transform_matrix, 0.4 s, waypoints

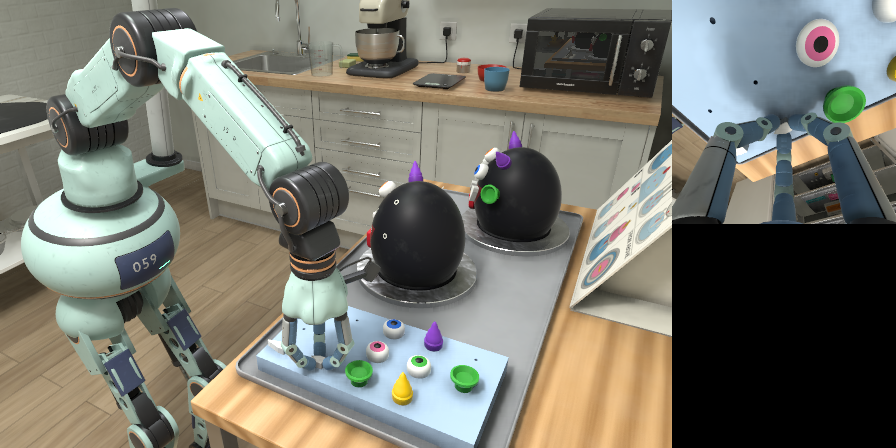R 621 -114 49, 0 -1 -100, 55 -83 1, 12, tips 0 -14 147, 12 7 147, -12 7 147. Base. Camera 968 -554 561, -51 72 -47, 83 56 -4
matrix: 0.834 0.551 0.002 0.621 0.551 -0.834 -0.010 -0.114 -0.004 0.010 -1.000 0.049; gripper: 0.012; thumb: 0.000 -0.014 0.147; index: 0.012 0.007 0.147; middle: -0.012 0.007 0.147
base: 0.000 0.000 0.000

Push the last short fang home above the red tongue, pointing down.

matrix: 0.834 0.551 0.002 0.621 0.551 -0.834 -0.010 -0.114 -0.004 0.010 -1.000 0.061; gripper: 0.009; thumb: 0.000 0.007 0.135; index: -0.011 -0.007 0.129; middle: 0.014 -0.008 0.128
